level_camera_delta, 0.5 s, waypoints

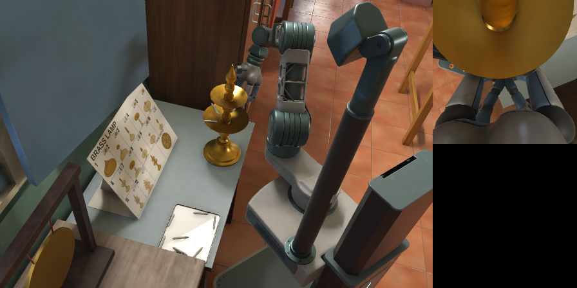R 152 1004 1195, -29 87 -39, -19 34 92, 8, tips 0 -17 158, 17 0 157, 0 10 155, -11 0 154. Base. Camera 1217, 5 72 69, 100 -7 0

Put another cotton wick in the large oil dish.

R500500500500500500505i500500500m500505500r495500500
